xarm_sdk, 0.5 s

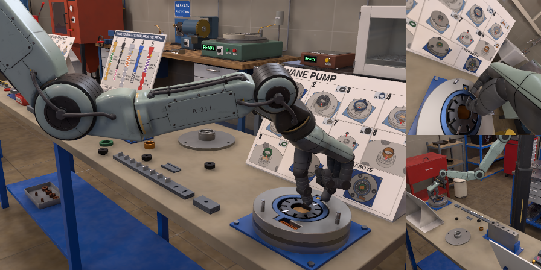R 741 167 69, 0 0 -100, 89 46 0, 9, tips 19 35 149, 21 77 150, 8 50 86, -13 49 78. Base. Camera 622 -575 430, -14 94 -31, 99 15 0
arm.set_servo_cartesian([740.9, 166.7, 68.5, 179.9, 0.3, 117.6])
arm.set_gripper_position(69)
arm.move_thumb(19.4, 35.4, 149.0)
arm.move_index(20.6, 77.2, 149.9)
arm.move_middle(8.1, 50.5, 85.8)
arm.move_ring(-13.4, 48.8, 78.5)
base.move(0.0, 0.0, 0.0)

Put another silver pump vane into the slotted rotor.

arm.set_servo_cartesian([676.7, 192.3, 100.0, 180.3, 0.1, 121.8])
arm.set_gripper_position(68)
arm.move_thumb(19.4, 34.8, 149.0)
arm.move_index(20.6, 76.1, 149.9)
arm.move_middle(7.8, 51.8, 89.5)
arm.move_ring(-13.5, 48.8, 78.9)
base.move(0.1, 0.0, 0.0)
